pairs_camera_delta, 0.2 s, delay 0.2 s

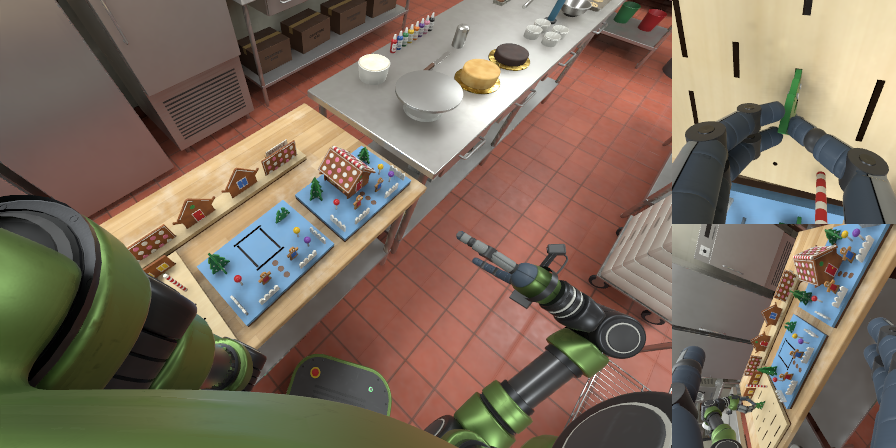R 285 52 582, -57 -45 69, 60 35 72, 126, tips 0 -75 146, 12 74 147, -12 74 147. L -535 273 821, 15 63 76, -67 -50 55, 1, tips 0 10 145, 12 -8 146, -12 -8 146. Base. Camera 1773, 0 -51 -86

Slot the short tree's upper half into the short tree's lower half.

R: position x=+0 y=+0 z=+0 rotation rx=+0.1 ry=+0.0 rz=+0.0 thumb thumb_x=+0 thumb_y=+0 thumb_z=+0 | L: position x=+0 y=-7 z=-13 grip=-1 thumb thumb_x=+0 thumb_y=-12 thumb_z=-5 index index_x=+0 index_y=+9 index_z=-4 middle middle_x=+0 middle_y=+10 middle_z=-4 | base forward=+0 left=+0 turn_left=+0.0
